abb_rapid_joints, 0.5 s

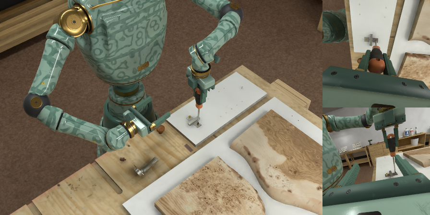R joints 44 57 -72 96 -24 65 -138, 394 -126 1063, 0 99 10, 100 0 1, 96. L joints 85 12 -81 87 -141 121 114, 465 17 1079, 1 1 -100, 99 -13 1, 31. Torso joints 418. Base. Camera 1263 -820 2274, -52 43 -74, 64 76 -1
T_ROB_R: MoveAbsJ [44.3,56.5,-71.8,96.2,-24.0,64.8,-137.9], vmax, fine, tool0;
T_ROB_R: g_MoveTo 95.6;
T_ROB_L: MoveAbsJ [85.0,12.3,-80.6,86.6,-141.2,120.5,114.4], vmax, fine, tool0;
T_ROB_L: g_MoveTo 31.4;
Set_torso [418.4];
Set_base [0.0,0.0,0.0];

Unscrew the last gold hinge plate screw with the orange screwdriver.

T_ROB_R: MoveAbsJ [44.4,56.4,-71.8,96.0,-24.1,64.9,-137.9], vmax, fine, tool0;
T_ROB_L: MoveAbsJ [81.2,11.7,-76.0,86.6,-148.1,125.5,144.6], vmax, fine, tool0;
T_ROB_L: g_MoveTo 22.1;
Set_base [0.1,-0.2,0.0];
